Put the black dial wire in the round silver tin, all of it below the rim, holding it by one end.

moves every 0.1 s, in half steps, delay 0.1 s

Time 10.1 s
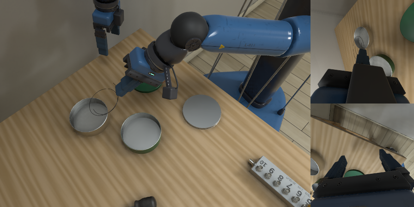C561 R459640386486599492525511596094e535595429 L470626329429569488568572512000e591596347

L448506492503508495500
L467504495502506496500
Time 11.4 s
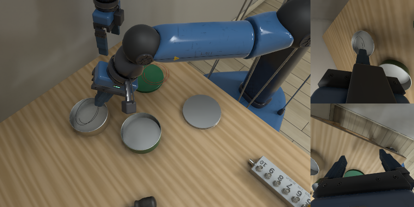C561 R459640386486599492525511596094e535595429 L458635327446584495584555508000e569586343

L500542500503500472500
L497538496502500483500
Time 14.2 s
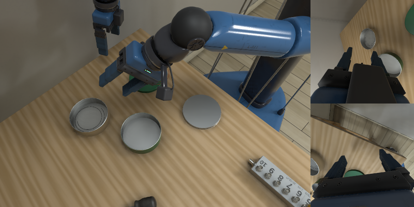C561 R458641386486599492525511596094e535595429 L471617328426567493567574506057e591596346

hold
hold
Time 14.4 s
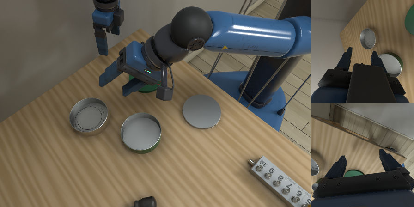C561 R459640386486599492525511596094e535595429 L471617328426567493567574506057e591596346

hold
hold
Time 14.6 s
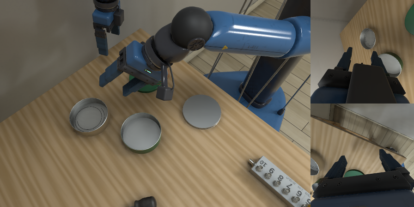C561 R459640386486599492525511596094e535595429 L471617328426567493567574506057e591596346

hold
hold
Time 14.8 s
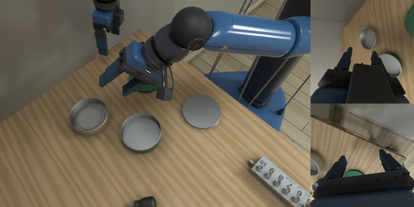C561 R459641386486599492525511596094e535595429 L471617328426567493567574506057e591596346

done
